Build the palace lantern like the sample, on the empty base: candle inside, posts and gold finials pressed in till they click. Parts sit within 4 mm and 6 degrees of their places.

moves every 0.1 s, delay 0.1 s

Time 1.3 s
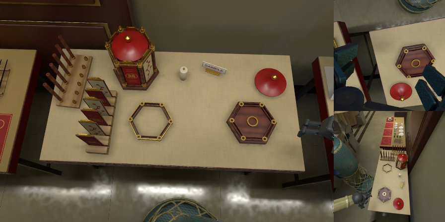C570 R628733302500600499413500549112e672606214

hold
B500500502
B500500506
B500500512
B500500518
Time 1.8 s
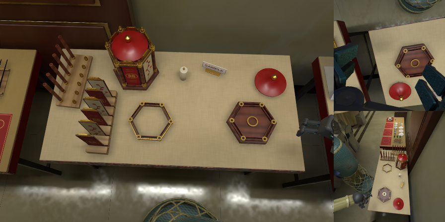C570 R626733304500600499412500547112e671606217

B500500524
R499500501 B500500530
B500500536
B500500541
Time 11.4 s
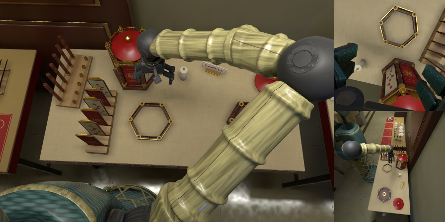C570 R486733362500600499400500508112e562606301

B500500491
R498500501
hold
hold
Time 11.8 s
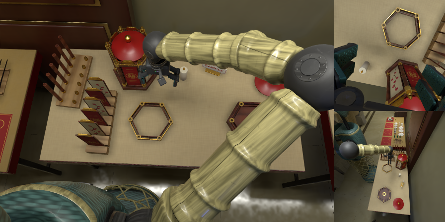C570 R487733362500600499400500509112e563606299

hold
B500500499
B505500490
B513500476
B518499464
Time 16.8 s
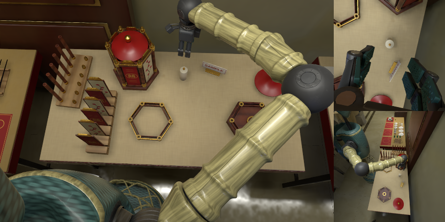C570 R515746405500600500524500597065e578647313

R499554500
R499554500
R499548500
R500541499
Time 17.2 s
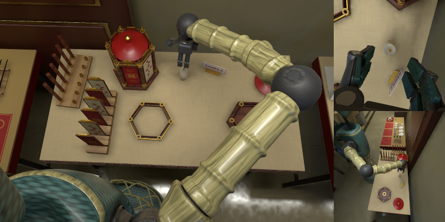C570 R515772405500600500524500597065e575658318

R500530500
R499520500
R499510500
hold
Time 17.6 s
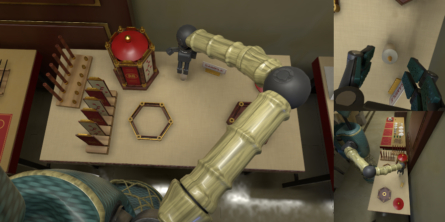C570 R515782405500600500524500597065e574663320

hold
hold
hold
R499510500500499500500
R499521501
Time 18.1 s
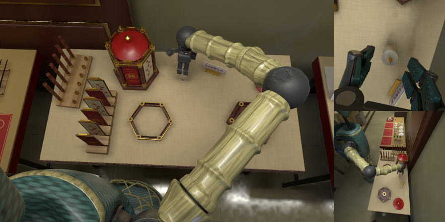C570 R515783405500600501523499597065e574663321

R499528500
R500528501
R499527500
R499521500
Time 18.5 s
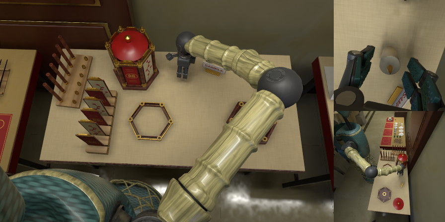C570 R515794406500600500523500597065e572670324

R500512499
R500503500
hold
hold
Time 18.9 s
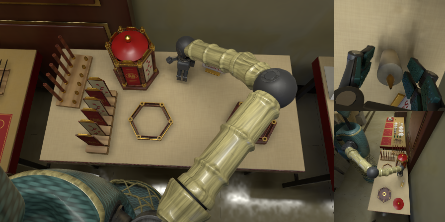C570 R515799405500600500523500597065e571672324

hold
R499500500500500500467
hold
hold
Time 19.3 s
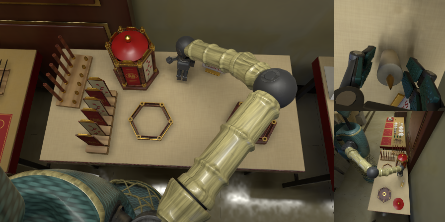C570 R515799406500600500523500597037e571672324

hold
R500498499
R501487499
R504476497500501500500e509489491
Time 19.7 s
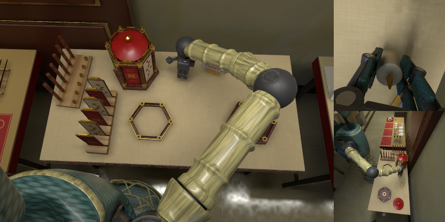C570 R515795405500600500523500597037e572671324

R515468489500504500500
R528468477500508500500
R539475469500510501500
R546484464499511501500
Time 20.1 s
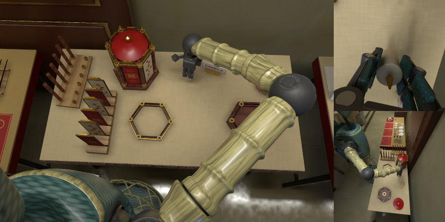C570 R526784397500600501533499595037e583663311

R549492462499512500500
R549496462499513500500
R549498461499513500500
R549499461499513500500
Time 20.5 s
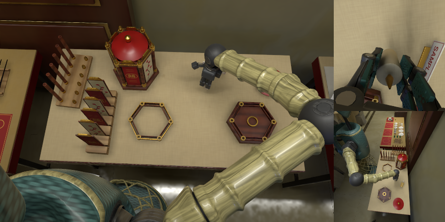C570 R550782378499600501552500586037e597661291

R549500461499513500500e527506448
R548500462499513499500
R549500462500512499500
R548500462500512500500
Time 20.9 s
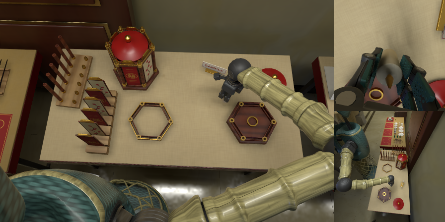C570 R571782362500600501567500574037e608663268

R548501461499513500500
R548502462499513500500
R545505465500512499500
R539507470500510499500
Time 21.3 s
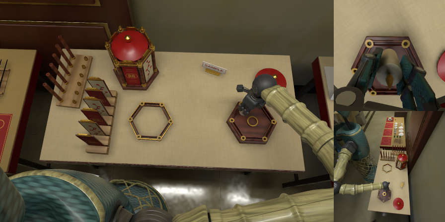C570 R591784346500600501579500561037e614668245

R527511479499507499500
R514512489
R504508496500501499500
hold
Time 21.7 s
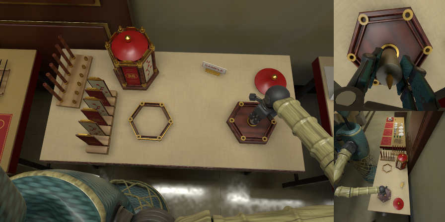C570 R597788342500600500582500557037e615670239

R498498500500500500500
hold
hold
hold
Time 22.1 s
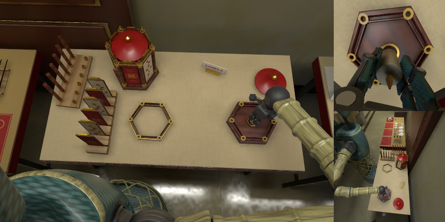C570 R597788342500600500582500557037e615670239

hold
R499501500
R498502501
R497503501
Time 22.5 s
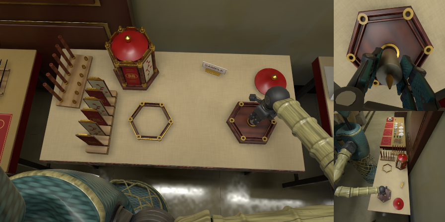C570 R597789342500600500582500557037e615670239

R498504500
R499504500
R499505500
R499505500
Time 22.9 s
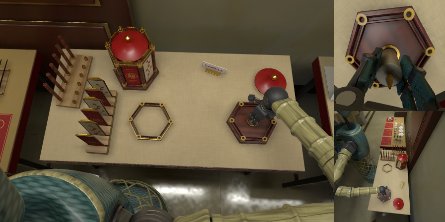C570 R597791342500600500582500557037e614670241

R499504500
R499504500
R499504500
R499504500
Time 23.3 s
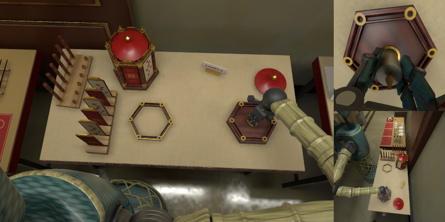C570 R597793342500600500582500557037e614671242

R500505499
R500499500
hold
hold
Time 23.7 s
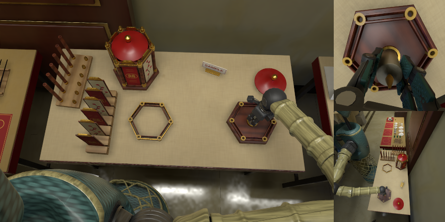C570 R597793342500600500582500557037e614670242

hold
hold
hold
R499500499500500500513
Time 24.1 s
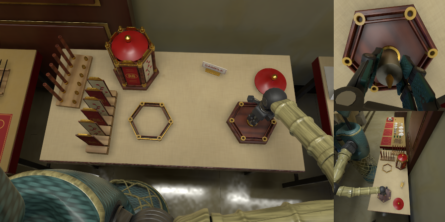C570 R597793342500600500582500557037e614670242

hold
hold
hold
R499498500
R499489500
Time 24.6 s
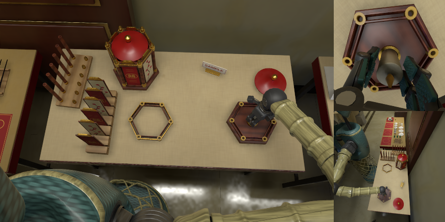C570 R597793342500600500582500557050e614671242

R500478500
R500470500
R499467500
R498464500
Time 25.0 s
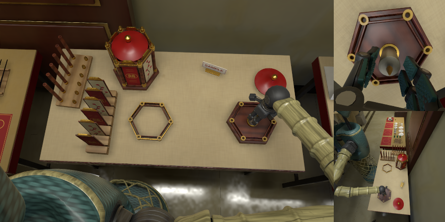C570 R597783342500600500582500557050e615669236

R497462500
R493454501500501500500
R486447502500502500500
R474446504499502500500
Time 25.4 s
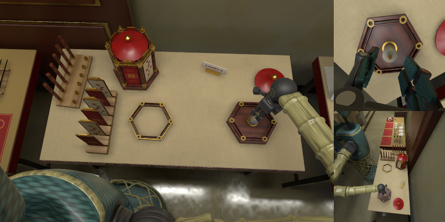C570 R594762342500600501583500556050e615668229

R463452505499503500500
R452462507499504500500
R444472507499505500500
R440484508500505500500e496483528
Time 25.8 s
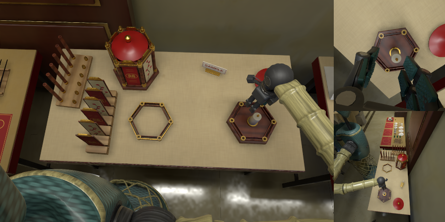C570 R575745345500600500586500551050e614662234

R438491508500505500500e495483533
R438497508499506501500
R437499508500506501500
R437501508500505501500
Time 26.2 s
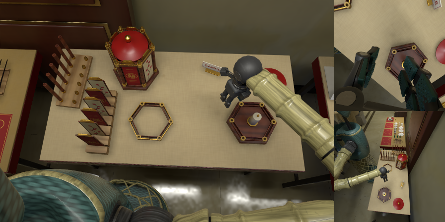C570 R549743348501600500590499544050e611653250

R437500508500505501500
R436500508500506501500
R436500508500506501500e479485551
R436500508500505501500e476487552
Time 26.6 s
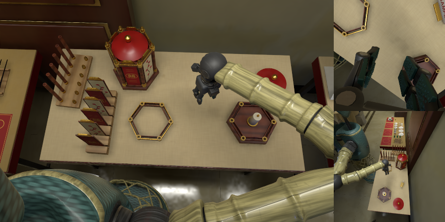C570 R525743351501600500593499537050e602644272

R437500508500505501500e471485553
R437500508500505501500
R436501508500506501500
R437501508500506501500
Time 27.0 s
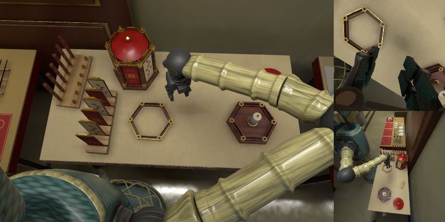C570 R495743354501600500596499528050e588637295

R437500508501505501500
R437500508501505501500e457494547
R436500508500505501500
R436501508500506501500
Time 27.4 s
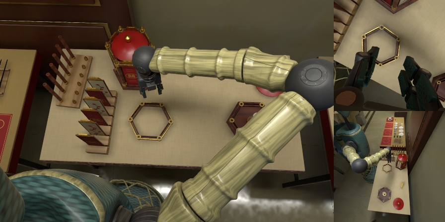C570 R472743357501600500598499522050e569633316

R437501508500506501500
R437500508500505502500
R437500508500505501500e449502534
R438500508500505501500
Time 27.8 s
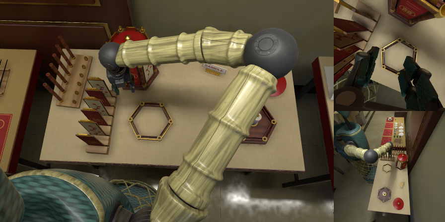C570 R442743361501600500599499512050e546632332

R438500508500506501500
R437500508501506501500
R438500508501505501500
R438500508501505501500
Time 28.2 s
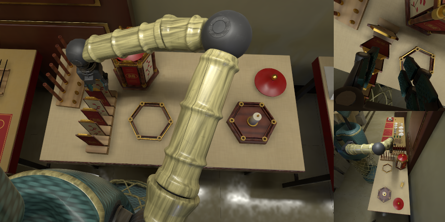C570 R415743364500600500600500504050e521632343

R439500508500506500500
R438500508500506500500e445509514
R437501508501505501500
R437503508501505501500
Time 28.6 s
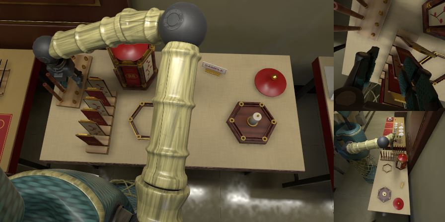C570 R392743367501600499600499496050e496636349

R439504508501505501500
R444508507500505501500
R451512506500505501500
R468516505
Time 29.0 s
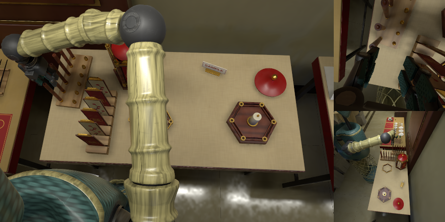C570 R367746370501600499599499489050e473642351

R485517503501501501500
R496511502
R500504501
hold
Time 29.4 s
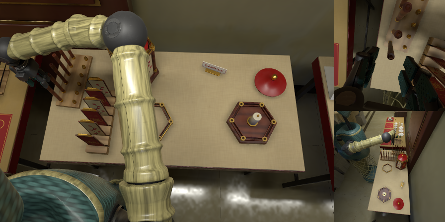C570 R360751371500600500599500487050e469646352

hold
R501508501
R503516503
R502521502
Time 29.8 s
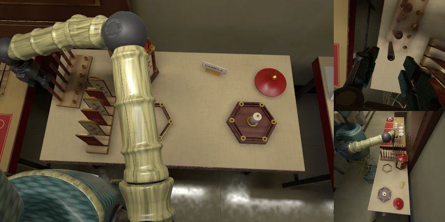C570 R361755371500600500599500487050e469648352

R501522501
R500522500
R500521500
R500518500
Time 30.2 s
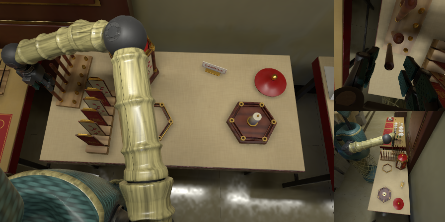C570 R361763372500600500599500487050e467653353

R500515500
R500509500
hold
hold
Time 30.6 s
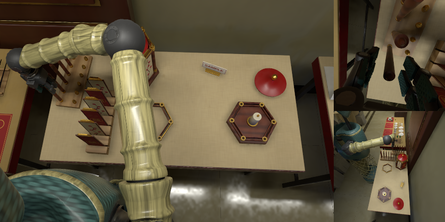C570 R361768372500600500599500487050e466656353

hold
hold
R500499500500500500460
R500499500500500500460
R500500499500500500460
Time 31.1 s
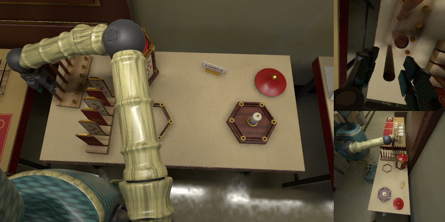C570 R361768372500600500599500487038e466656353

R500500499500500500462
hold
hold
R500498500
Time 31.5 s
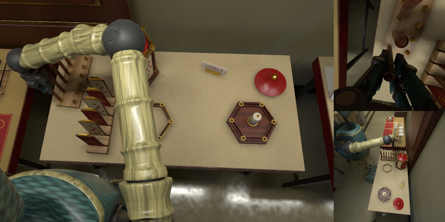C570 R361768372500600500599500487013e466656353

R500488500
R500474500
R501459500
R503447499
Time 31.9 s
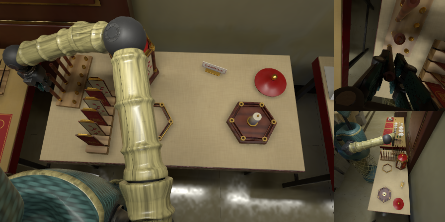C570 R361755372499600500599501487013e469649352

R505441498
R508438499
R512438499
R517439497
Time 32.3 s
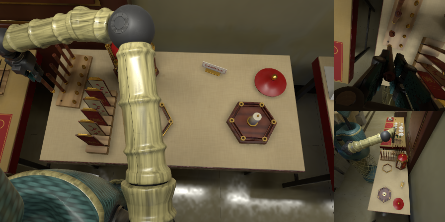C570 R365729371499600500599501487013e476635349

R525441496
R532445496
R541453495
R550462494
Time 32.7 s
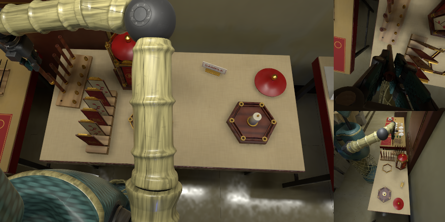C570 R380706369499600501599501487013e492621344

R557475493
R561486493
R563494493e559496484
R565499492e560500482
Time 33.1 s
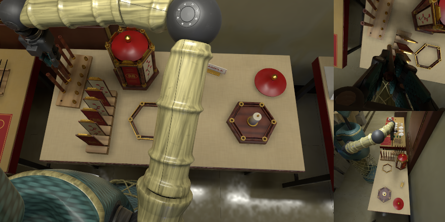C570 R406700366499600500599501487013e517616337

R565501492e558502480
R565501492e558503476
R564501492e557504473
R564501492e555506471
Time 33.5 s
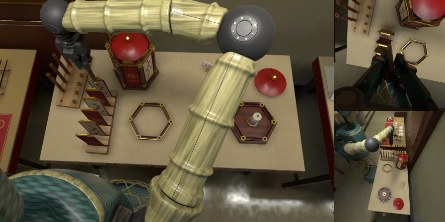C570 R434701363499600500599501487013e543617326

R564500493e554507468
R564501492e553509465
R565501492e552512462
R565501492500500499500e549513460
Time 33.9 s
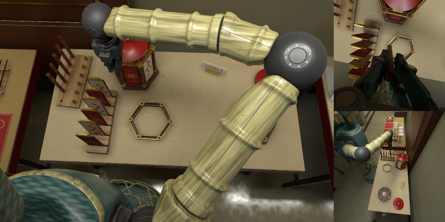C570 R461701360499600500599501487013e566621311

R565500492e548515457
R564501492e545516456
R564501492e541518455
R564501492e538519454
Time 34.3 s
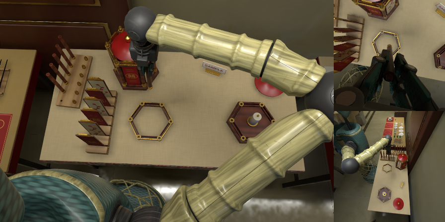C570 R489701356499600501599501488013e586628292

R565501493e536520452
R564500493e532521452
R565500492e529523452
R565501492500501498500e526524453
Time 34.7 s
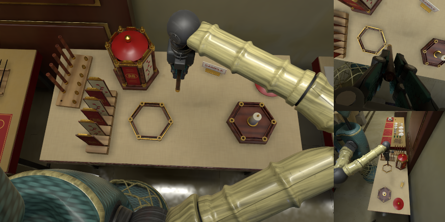C570 R513700353499600500599501488013e601637271

R564501492
R564501492
R564500492
R564500492
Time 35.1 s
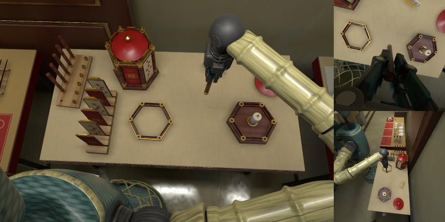C570 R544700350499600501599501487013e609647251

R564501492
R564501493
R564501493e507523470
R564501492
